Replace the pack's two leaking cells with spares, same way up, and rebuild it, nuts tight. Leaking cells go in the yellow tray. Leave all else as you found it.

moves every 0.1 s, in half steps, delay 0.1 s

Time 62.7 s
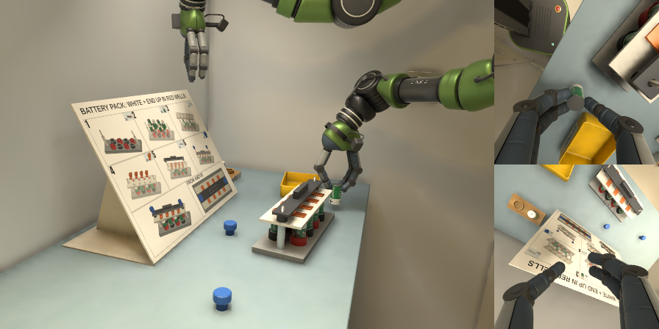C514 R472506492507598481533479408034t500474645i512525646m488525647e559465480 L559568482499600500401499485017t500518645i512483646m488484647e616493410

hold
hold
hold
L503504499
L503510499503500499500
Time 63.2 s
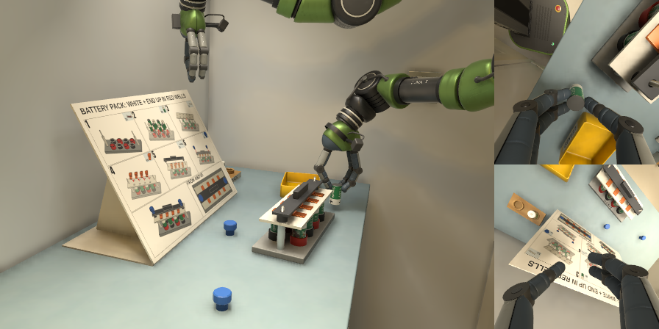C514 R472506492507598480533479408034t500474645i512525646m488525647e559465480 L559568482499600500401499484017t500518645i512483646m488484647e616493410

L504516500
L503518499
L503514499501500498500
hold
hold
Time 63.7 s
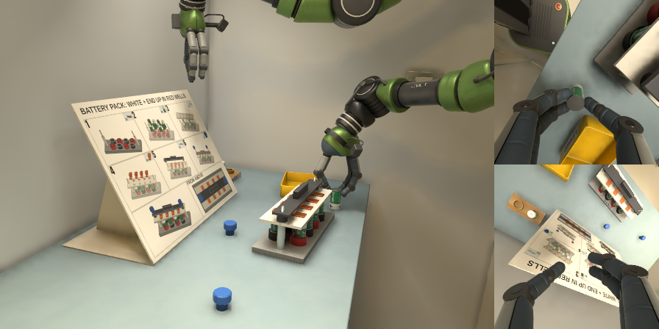C514 R472506492507598480533479408034t500474645i512525646m488525647e559465480 L559571483500600501401500485017t500518645i512483646m488484647e615492411

hold
hold
L502498497500496500500t500497499i500502499m500503499
L502496497500492500500t500499500i500501500m500501500
Lt500502500i500498500m500498500
Lt500503500i500497500m500497500
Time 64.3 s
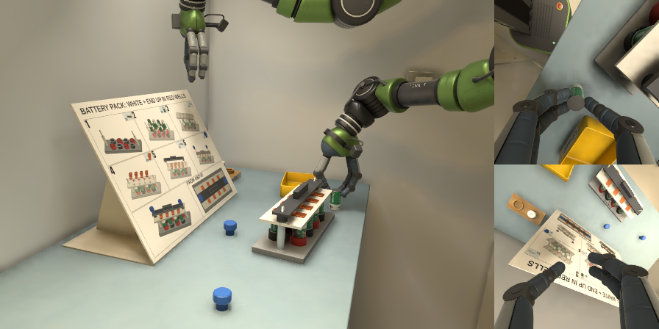C514 R472506492507598480533479408034t500474645i512525646m488525647e559465480 L559571483500600501402501482019t500519645i512483646m488484647e615492411

Lt500504500i500496500m500496500
L503494499t500508500i500492500m500490500
L503480499t500515500i500484500m500483500
L499460497501500503500t500522500i500478500m500477499
L490434489500506507500t500526500i500473500m500474499
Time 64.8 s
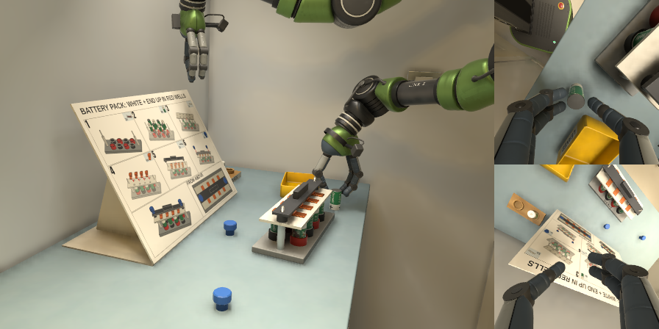C514 R472506492507598480533479408034t500474645i512525646m488525647e559465480 L559570483500600501402501481042t500530646i512471647m488471647e615492411

L474416477502518513500t500528500i500472500m500472499
L447414448503536518500t500519500m500480500
L422422416504554521500
L406442384502564515500
L401458362500566504500
